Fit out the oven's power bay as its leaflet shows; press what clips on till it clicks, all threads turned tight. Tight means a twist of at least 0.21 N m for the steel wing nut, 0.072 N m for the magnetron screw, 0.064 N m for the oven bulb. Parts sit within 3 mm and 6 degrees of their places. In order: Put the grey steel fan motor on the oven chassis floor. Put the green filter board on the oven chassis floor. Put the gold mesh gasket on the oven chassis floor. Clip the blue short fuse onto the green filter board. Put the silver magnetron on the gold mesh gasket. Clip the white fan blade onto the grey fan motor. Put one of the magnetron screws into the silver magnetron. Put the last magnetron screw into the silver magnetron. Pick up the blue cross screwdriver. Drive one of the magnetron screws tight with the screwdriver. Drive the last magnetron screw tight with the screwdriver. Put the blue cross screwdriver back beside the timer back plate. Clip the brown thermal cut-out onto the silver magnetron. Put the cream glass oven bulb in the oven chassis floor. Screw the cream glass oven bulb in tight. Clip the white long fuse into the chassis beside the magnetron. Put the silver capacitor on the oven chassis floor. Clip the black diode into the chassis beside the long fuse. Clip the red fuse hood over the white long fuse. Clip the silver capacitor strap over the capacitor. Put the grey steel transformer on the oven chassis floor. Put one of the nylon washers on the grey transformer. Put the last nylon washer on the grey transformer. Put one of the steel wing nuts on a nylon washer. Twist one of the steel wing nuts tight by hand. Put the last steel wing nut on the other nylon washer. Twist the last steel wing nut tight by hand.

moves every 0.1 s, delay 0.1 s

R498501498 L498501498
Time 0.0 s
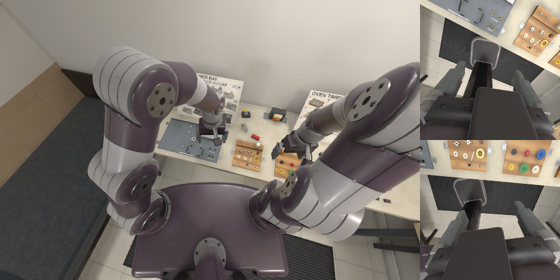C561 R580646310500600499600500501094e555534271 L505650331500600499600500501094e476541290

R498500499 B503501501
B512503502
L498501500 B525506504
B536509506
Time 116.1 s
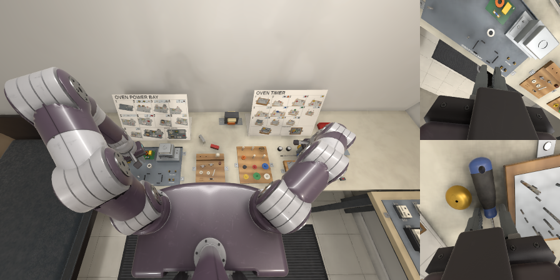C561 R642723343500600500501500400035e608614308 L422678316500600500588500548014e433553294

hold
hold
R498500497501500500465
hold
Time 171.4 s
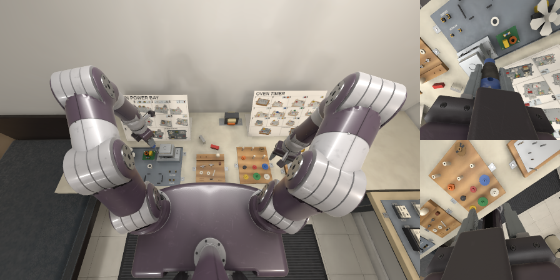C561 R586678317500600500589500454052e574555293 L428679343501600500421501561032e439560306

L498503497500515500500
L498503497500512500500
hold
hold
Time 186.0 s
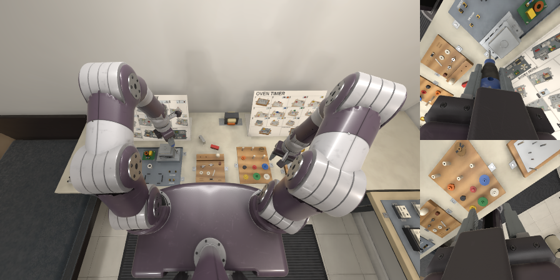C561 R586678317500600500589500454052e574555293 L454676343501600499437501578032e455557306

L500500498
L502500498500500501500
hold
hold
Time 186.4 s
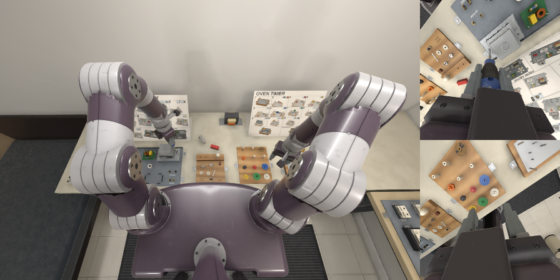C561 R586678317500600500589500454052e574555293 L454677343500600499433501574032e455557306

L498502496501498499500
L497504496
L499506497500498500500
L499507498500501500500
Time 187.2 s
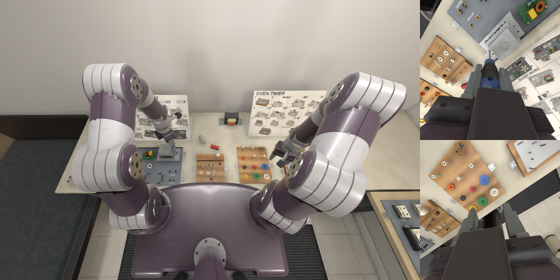C561 R586678317500600500589500454052e573555293 L453679343500600499454501589032e454559307

L500504502500555500500
L500504502500556499500
L501504500501557499500
L501504500501557499500
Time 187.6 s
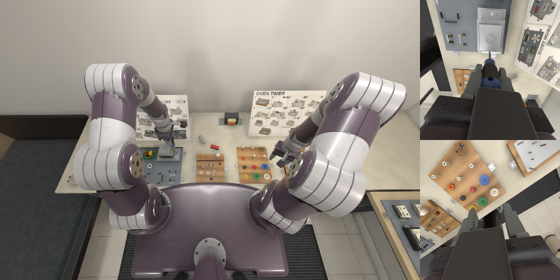C561 R586678317500600500589500454052e573555293 L454679344500600498523502597032e455559308

L502504501500557499500
L502504500500556499500
L503504499500557499500
L503504498500557499500
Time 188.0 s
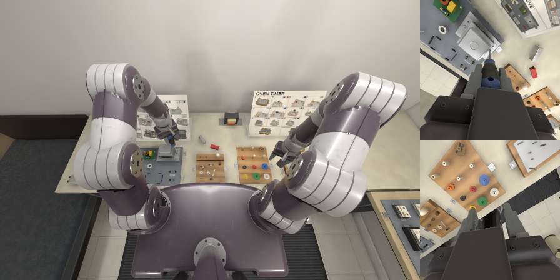C561 R586678317500600500589500454052e573555293 L455679345500600499588501547032e455559308

L503504497500556499500
L503504497500557499500
L504504495500557500500
L504504495500557500500
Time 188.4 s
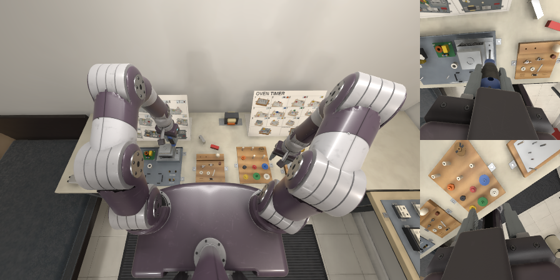C561 R586678317500600500589500454052e573555294 L456679345500600499594500465032e456559308

L501504494500556499500
L499504495499556498500
L499504495499556499500
L499504494500557500500
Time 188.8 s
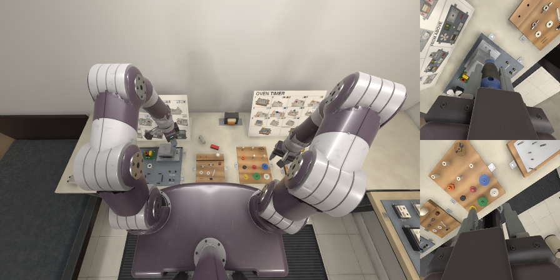C561 R586678317500600500589500454052e573555294 L457679344500600500536499407032e456559308

L499504494500557500500
L498504495500555500500
L497504495500546500500
L497504496500535500500
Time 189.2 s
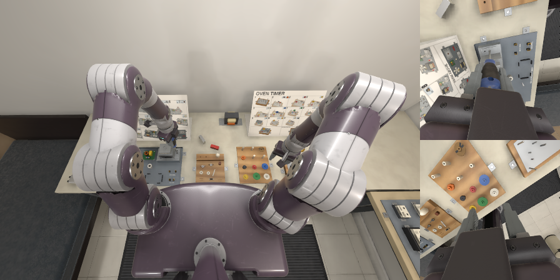C561 R586678317500600500589500454052e573555294 L457679343500600499455499411032e456559307

L499504497500520501500
hold
hold
hold
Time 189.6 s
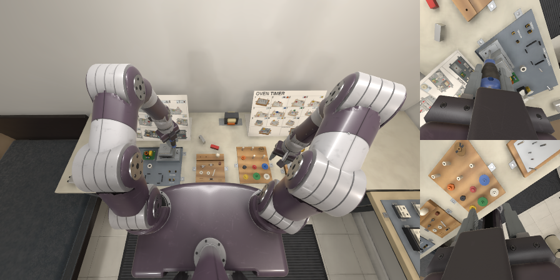C561 R586678317500600500589500454052e573555294 L456679342500600499429499430032e456558307

L499500498
L498497498500498499500
L500496499500487500500
L500497499500474500500
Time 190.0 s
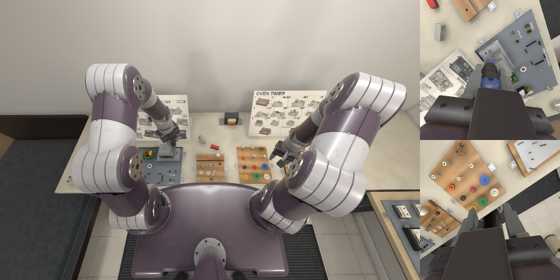C561 R586678317500600500589500454052e574555293 L456678342500600499429500429032e456558306

L501499499500461500500
L501500500500450500500
L502500502500445501500
L500500502500445500500
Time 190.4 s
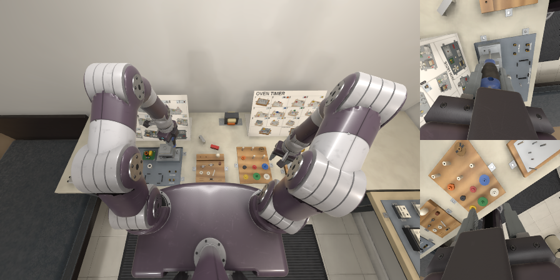C561 R586678317500600500589500454052e573555293 L457678343500600499478499403032e456558306

L499500502500445500500
L498499501500444500500
L498499501500445500500
L498500500501445500500
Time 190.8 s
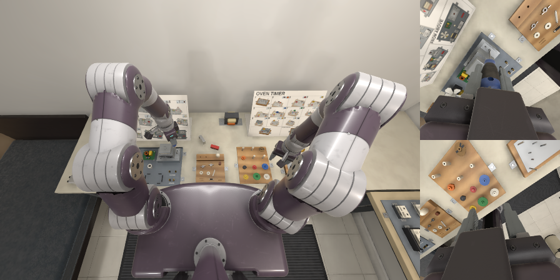C561 R586678317500600500589500454052e574555293 L457677344500600499558499418032e457558306

L497500500500444500500
L496500500500444500500
L496500500500445500500
L496500499500445500500
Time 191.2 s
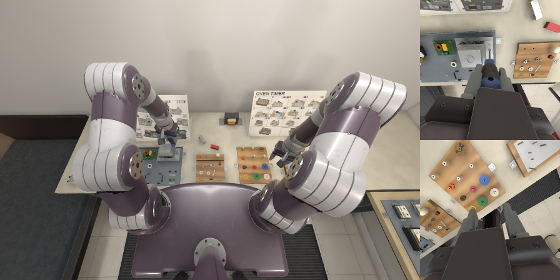C561 R586678317500600500589500454052e574555293 L456677345500600499599500489032e456558307

L496499497500444500500
L496499497500444500500
L498500497500445501500
L499500496500445501500
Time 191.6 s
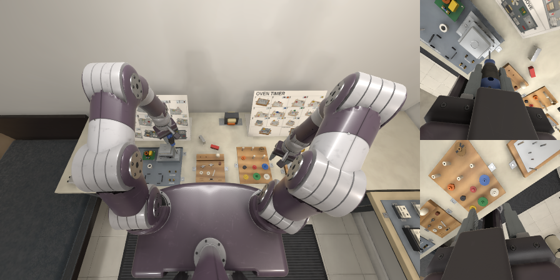C561 R586678317500600500589500454052e574555293 L454677345500600499575500566032e455558307

L498500494501444500500
L498500494501444500500
L499500495500445500500
L500500495500447500500
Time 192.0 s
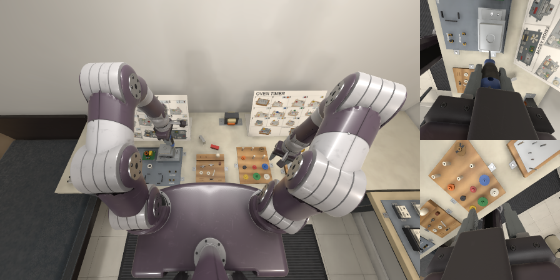C561 R586678317500600500589500454052e574555293 L454677343500600500501500600032e455557306

L500500496500455500500
L500500496500466500500
L500500497500481500500
hold
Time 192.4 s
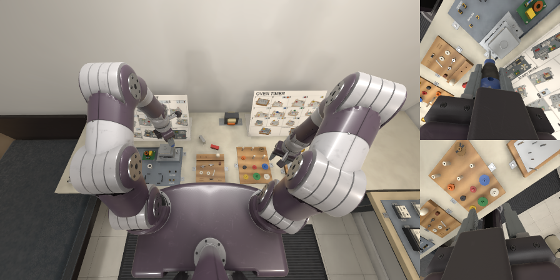C561 R586678317500600500589500454052e574555293 L454677342500600499436501577032e455557305

hold
L500500498500500500500
hold
hold
L500503497501493500500
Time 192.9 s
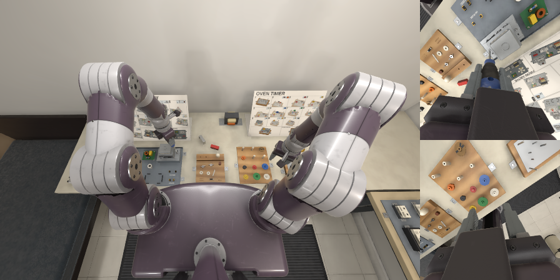C561 R586678317500600500589500454052e574555293 L454677342500600499434501575032e455557305

L500505496501487500500
L499506498500491500500
L499507499500499500500
L499505499500512500500
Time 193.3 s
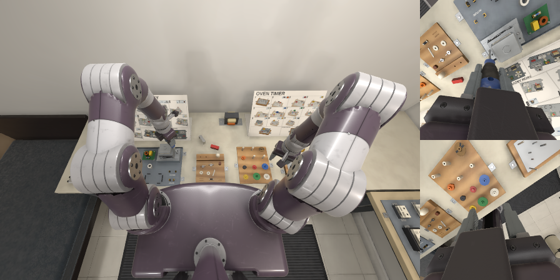C561 R586678317500600500589500454052e574555293 L454679342500600499425501566032e455558306

L499503499501527500500
L499503500501541500500
L499503502500552500500
L499503502500557500500
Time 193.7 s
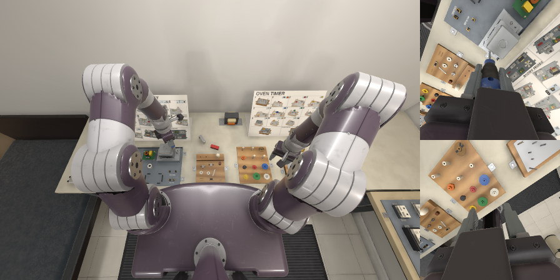C561 R586678317500600500589500454052e574555294 L454679343500600500463500593032e455558307

L499504503500558499500
L502504502500558500500
L502504501501557500500
L502504500501557499500
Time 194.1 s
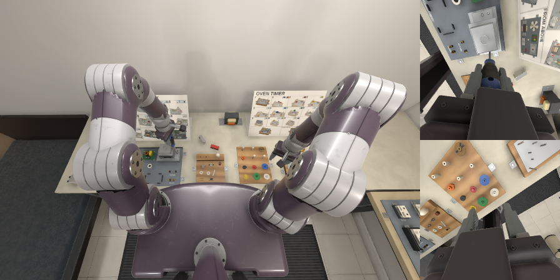C561 R586678317500600500589500454052e574555293 L454679345499600499547501588032e455559308

L503504500500558499500
L503504500500558499500
L503504498500558499500
L503504498500558499500
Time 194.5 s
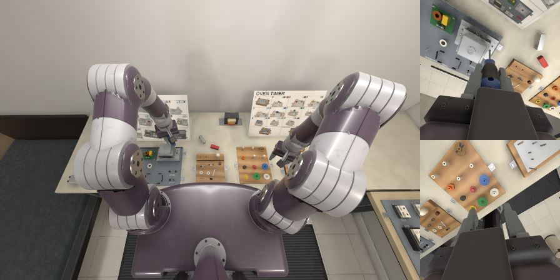C561 R586678317500600500589500454052e573555293 L455679346500600499597500522032e455559308

L503504497500558499500
L503504496500558499500
L504504495500558500500
L503504494500558500500
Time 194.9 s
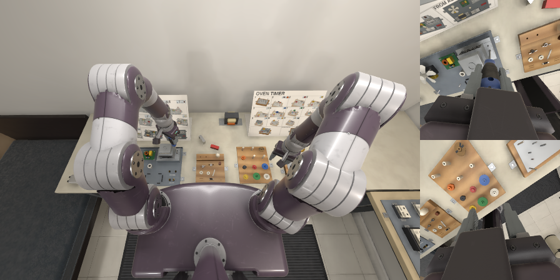C561 R586678317500600500589500454052e573555294 L456679345500600500581500441032e456559308

L501504494500558499500
L500504495499557499500
L498504495499558499500
L497504494500558499500
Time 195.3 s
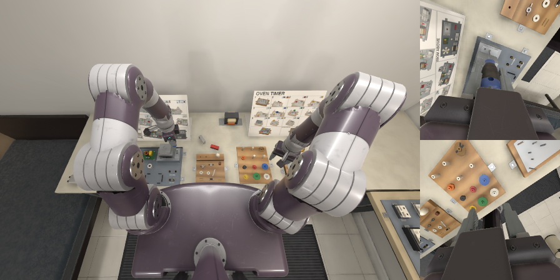C561 R586678317500600500589500454052e573555294 L457679344500600499507499400032e457559308

L497504493501556500500
L498504494501547501500
L498504496500535501500
L499504498499520501500
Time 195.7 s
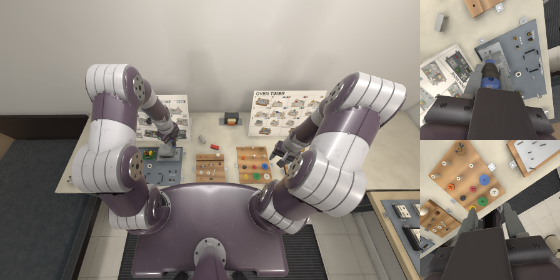C561 R586678318500600500589500454052e573555294 L456679342500600500434500425032e456558307

L499504499
hold
hold
L499500498
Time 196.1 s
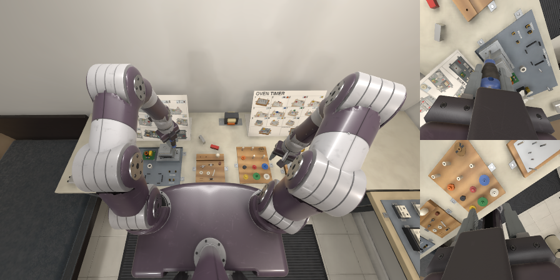C561 R586678317500600500589500454052e573555293 L456679342500600499429499429032e456559307

L499497497501498500500
L499496499500488500500
L500497498500474500500
L501499500500460500500
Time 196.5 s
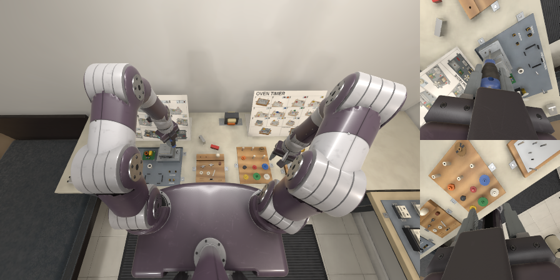C561 R586678317500600500589500454052e574555293 L457678342500600499439499421032e456558306

L501500501500450500500
L501500502500446500500
L500500502500445500500
L499500501500444500500
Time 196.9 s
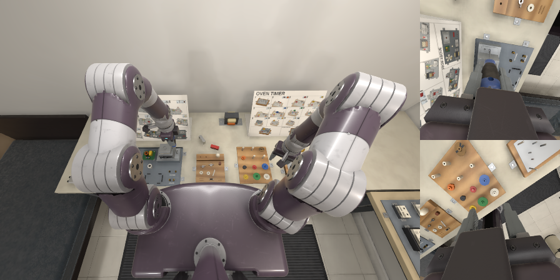C561 R586678317500600500589500454052e574555293 L457678343500600499509499400032e457558306

L498500501500444500500
L498500501500445500500
L498499501500445500500
L497499501500445500500
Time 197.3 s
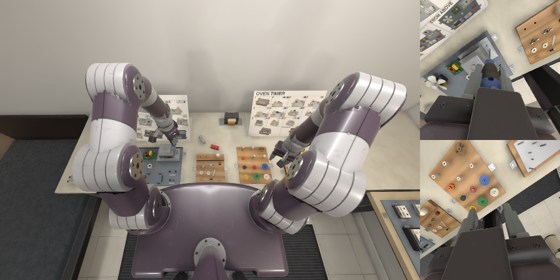C561 R586678317500600500589500454052e574555293 L457678344500600499580499440032e456558307

L496500500500444500500
L496500499500444500500
L496500497501444500500
L496500497501445500500
